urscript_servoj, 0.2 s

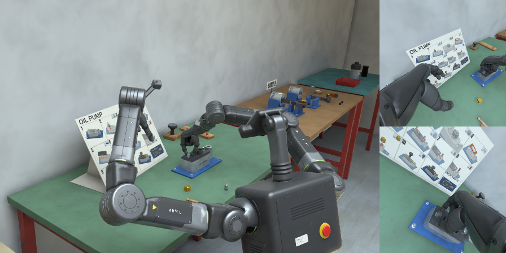R joints 134 14 -87 84 85 -77 50, 596 53 85, -1 -1 -100, 92 40 -1, 7, tips 11 30 123, 16 61 124, 7 44 65, -10 41 57, -22 41 51. L joints 3 109 69 97 115 -88 52, 457 331 260, 8 -49 -87, -99 -17 0, 70, tips 15 -4 125, 24 -89 126, 6 -89 126, -10 -40 66, -22 -39 60. Torso joints 80. Base. Camera -636 844 714, 80 -51 -33, -52 -85 5
servoj([2.3415, 0.2389, -1.5203, 1.4730, 1.4768, -1.3379, 0.8806]) # right
rq_move(236) # right
set_thumb([0.011, 0.030, 0.123]) # right
set_index([0.016, 0.061, 0.124]) # right
set_middle([0.007, 0.044, 0.065]) # right
set_ring([-0.010, 0.041, 0.057]) # right
set_little([-0.022, 0.041, 0.051]) # right
servoj([0.0504, 1.9013, 1.2054, 1.6888, 2.0123, -1.5435, 0.9057]) # left
rq_move(69) # left
set_thumb([0.015, -0.004, 0.125]) # left
set_index([0.024, -0.089, 0.126]) # left
set_middle([0.006, -0.089, 0.126]) # left
set_ring([-0.010, -0.040, 0.066]) # left
set_little([-0.022, -0.039, 0.060]) # left
set_torso([0.080])
set_base([0.000, 0.000, 0.0000])

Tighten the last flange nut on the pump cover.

servoj([2.2473, 0.2814, -1.4081, 1.3967, 1.6522, -1.2551, 0.2979]) # right
rq_move(230) # right
set_thumb([0.014, 0.029, 0.124]) # right
set_index([0.016, 0.064, 0.125]) # right
set_middle([0.007, 0.044, 0.068]) # right
set_ring([-0.010, 0.040, 0.064]) # right
set_little([-0.022, 0.040, 0.055]) # right
servoj([0.0550, 1.9039, 1.2084, 1.6827, 2.0143, -1.5488, 0.9045]) # left
rq_move(68) # left
set_ring([-0.010, -0.041, 0.066]) # left
set_little([-0.021, -0.039, 0.059]) # left
set_torso([0.078])
set_base([0.000, 0.000, -0.0003])
